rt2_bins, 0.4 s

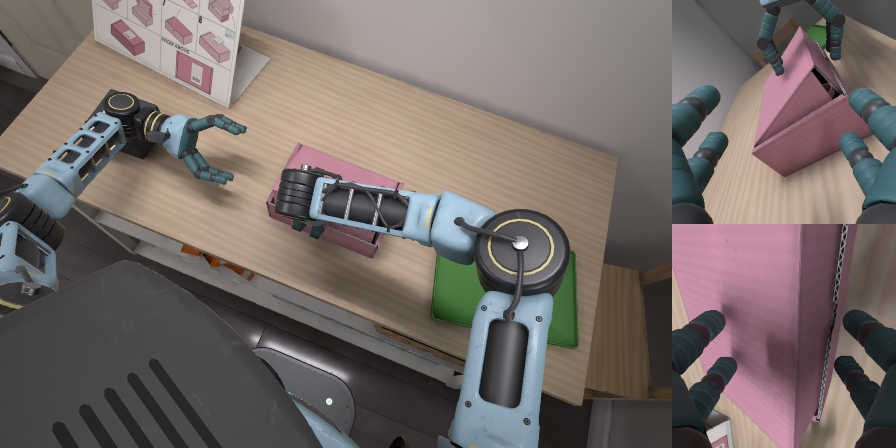R 465 61 115, 40 0 -92, -92 1 -40, 76, tips 19 -46 131, 19 46 131, -19 46 131, -19 -44 131. L 481 261 149, 6 -100 -8, -77 1 -64, 84, tips 18 50 131, 19 -50 131, -19 -50 131, -19 50 131. Base. Camera 137 -57 862, 37 9 -92, 37 -93 6

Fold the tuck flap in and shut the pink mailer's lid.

0 118 128 123 128 173 127 80 127 129 128 128 125 128 128 126 128 128 128 128 128 128 128 128 128 128 63 128 128 128 128 128 128 128 128 128 128 128 128 128 128 128
